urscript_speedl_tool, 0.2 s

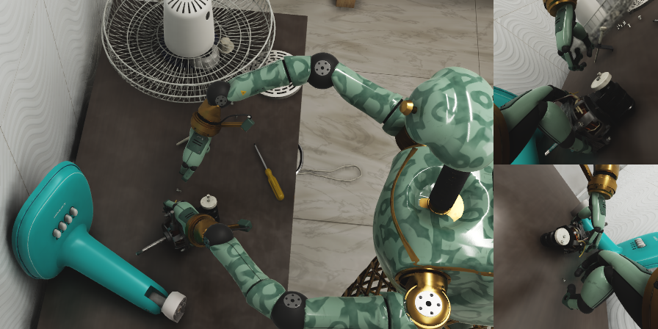R -73 1550 890, -14 98 11, -47 3 -88, 9, tips 14 24 91, 15 54 91, 5 37 63. L -87 1567 761, -14 98 11, 61 18 -77, 71, tips 3 1 103, 19 -84 106, 4 -81 105. Camera 1615, 3 86 50, 100 -3 0

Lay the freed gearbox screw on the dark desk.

speedl(in_tool([-0.052, 0.062, 0.034, 0.05, 0.00, 0.66]), a=5) # right
rq_move(227) # right
set_thumb([0.000, 0.000, 0.000]) # right
set_index([0.000, 0.000, 0.000]) # right
set_middle([0.000, 0.000, 0.000]) # right
speedl(in_tool([0.000, 0.000, 0.000, 0.00, 0.00, 0.00]), a=5) # left
rq_move(78) # left
set_thumb([0.000, 0.000, 0.000]) # left
set_index([0.000, 0.000, 0.000]) # left
set_middle([0.000, 0.000, 0.000]) # left
